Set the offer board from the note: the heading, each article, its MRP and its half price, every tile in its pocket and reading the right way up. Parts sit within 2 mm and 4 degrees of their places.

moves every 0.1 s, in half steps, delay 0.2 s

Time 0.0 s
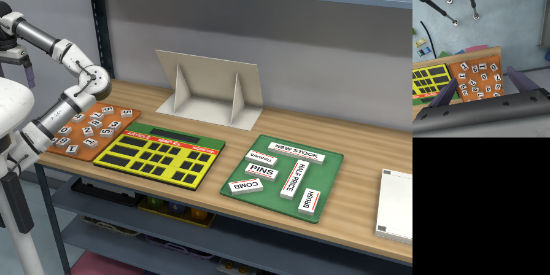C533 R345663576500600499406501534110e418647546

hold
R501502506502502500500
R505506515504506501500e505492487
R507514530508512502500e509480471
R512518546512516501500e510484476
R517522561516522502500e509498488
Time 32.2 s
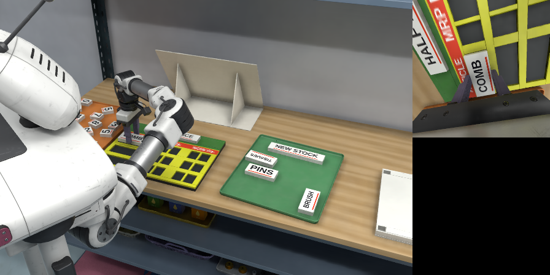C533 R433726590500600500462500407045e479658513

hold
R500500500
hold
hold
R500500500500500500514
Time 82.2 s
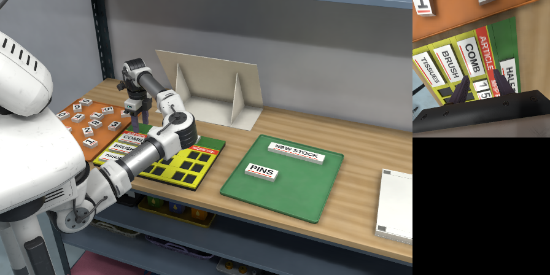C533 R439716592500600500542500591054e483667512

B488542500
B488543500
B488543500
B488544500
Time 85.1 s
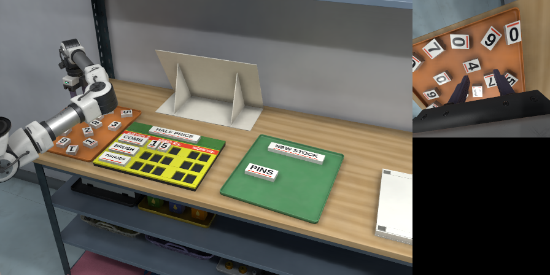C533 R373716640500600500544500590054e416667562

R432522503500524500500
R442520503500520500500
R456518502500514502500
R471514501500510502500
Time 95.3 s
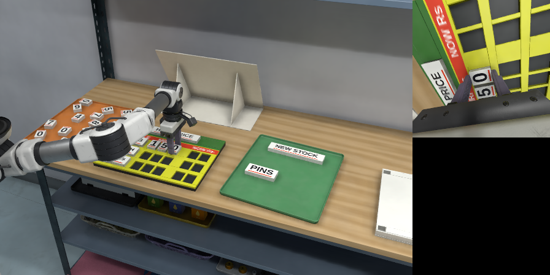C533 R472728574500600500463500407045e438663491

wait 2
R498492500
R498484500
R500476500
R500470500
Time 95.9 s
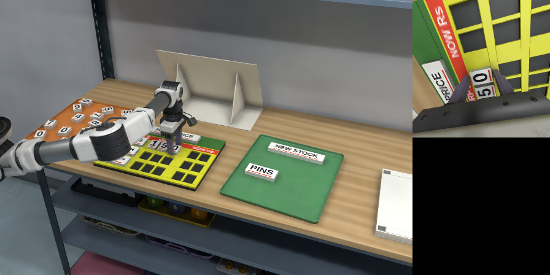C533 R472728574500600500462500407054e438663491

R487468501500498500500
R473472500500496500500
R454478502500496500500
R436484503500494500500
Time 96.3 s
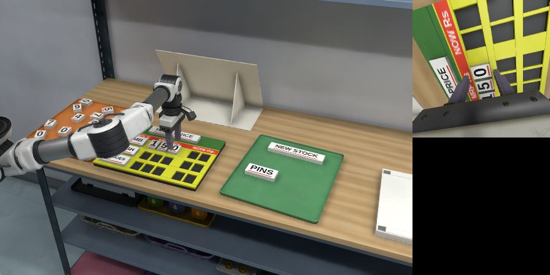C533 R471722574500600500463500407054e437660491

R417492505500490500500
R405496504500490500500
R399498503500490502500e499506487
R396500505500488502500e506522491
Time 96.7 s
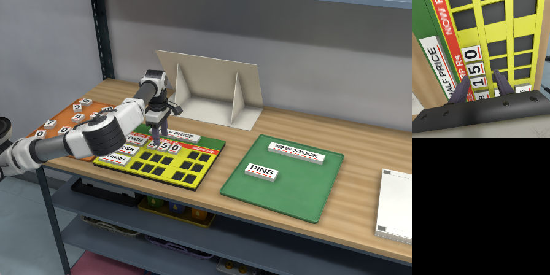C533 R457718575501600500468500405054e435655487

R398502505500488502500e504514499
R398500505500490502500e501498506
R398500507500490500500
R398500507500488500500
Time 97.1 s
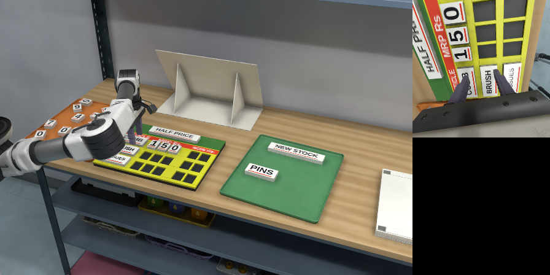C533 R435718576500600500476500403054e435657486

R396502505500488502500
R398506505500490502500e505498532
R398510505500490502500e514526544
R398512505500488502500e515528551
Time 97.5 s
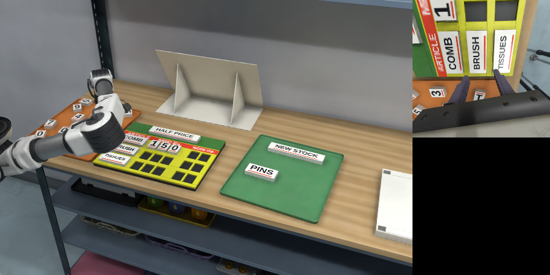C533 R413718577501600500484500401054e435654490

R406516505500488502500e506510555
R415516505500490500500e499496555
R432516503500494500500
R450514503500496502500
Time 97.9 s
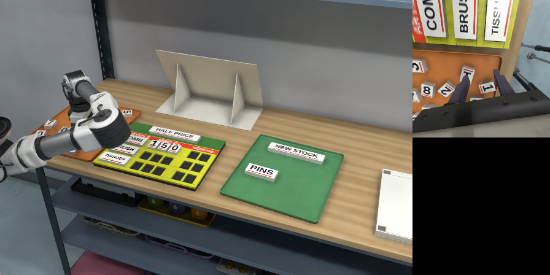C533 R391720578500600500492500400054e437657501

R469510503500496502500
R481506502
R492504500
hold
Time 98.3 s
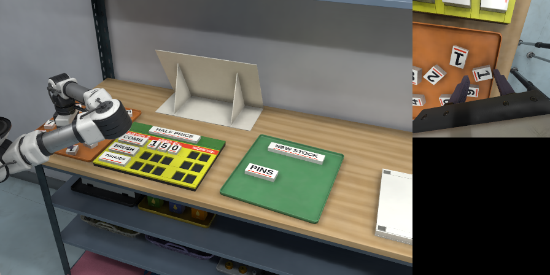C533 R379723579500600500496500400054e436656509

hold
hold
hold
R499508498
R497518497500498500500
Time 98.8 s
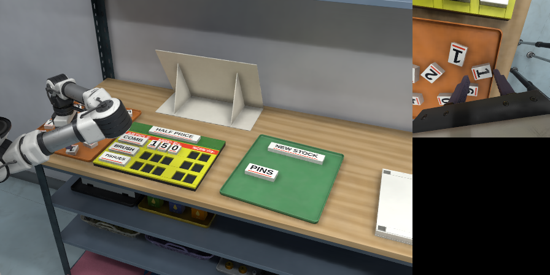C533 R378724579500600500496500400054e436656510

R499522498
R500522500
R500518500
R500512500
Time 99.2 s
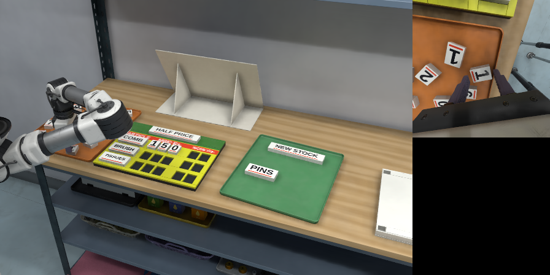C533 R378728578500600500497500400054e436657511

R500506500
hold
hold
R500500500500500500481
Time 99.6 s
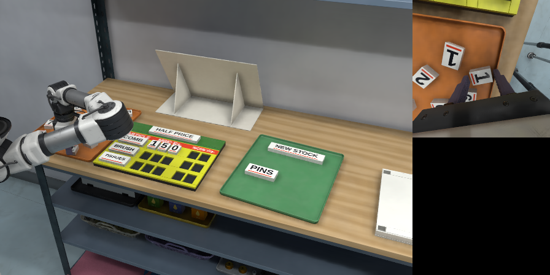C533 R378730578500600500497500400054e437658511

hold
hold
hold
hold
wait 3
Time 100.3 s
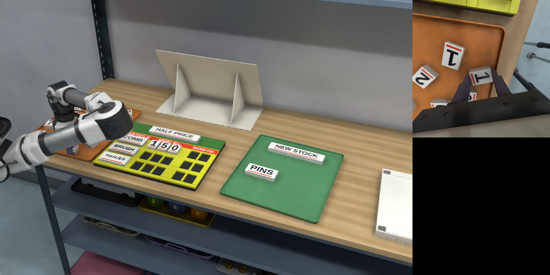C533 R378730578500600500497500400045e437658511

R500492500
R500484500
R500474500
R500466500
R504466499500496500500
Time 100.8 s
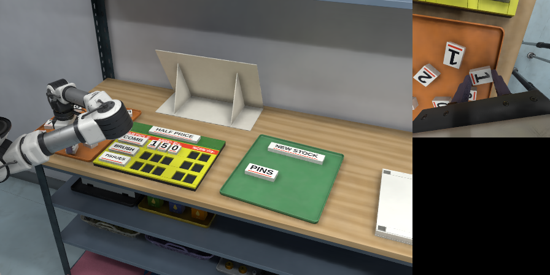C533 R378727578500600500497500400045e436658511

R509470498500490500500
R515476497500484500500
R519484496500476500500
R526490496500470500500e508522481
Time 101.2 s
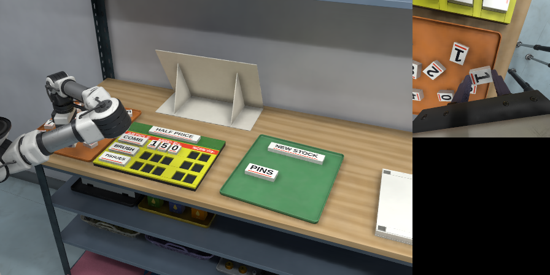C533 R379720578500600500502500400045e436655509

R532494495500466500500
R534498496500462500500
R532500495500462500500
R532500495500462498500
